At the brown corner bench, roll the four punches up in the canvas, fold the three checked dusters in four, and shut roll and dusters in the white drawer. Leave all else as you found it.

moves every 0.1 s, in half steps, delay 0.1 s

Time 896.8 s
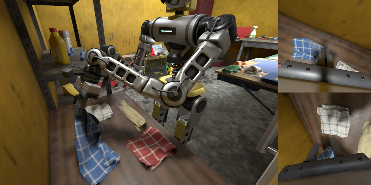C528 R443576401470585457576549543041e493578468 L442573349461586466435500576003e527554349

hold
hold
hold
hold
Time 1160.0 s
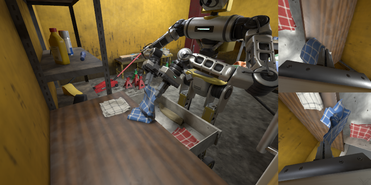C528 R510574413471561427573564525003e516551524 L519575385442577472427436475003e609545358

L500500500e487430468
Le485430474
Le485432479
hold
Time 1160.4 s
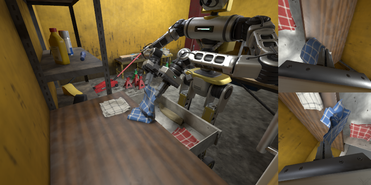C528 R510574413471561427573564525003e516551524 L519575385442577473427436475003e606530352

Le495484497
hold
L500500500
hold
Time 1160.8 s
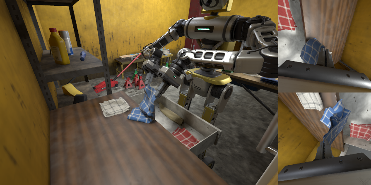C528 R510574413471561427573564525003e516551524 L519576385442577473427436475003e605527352

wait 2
R496488500502498497500 L502488501502498497500
R492476498504496493500 L501474503504496493500
R489464498508494491500 L500462504506494490500
R488456500509492489500 L502456504507492488500
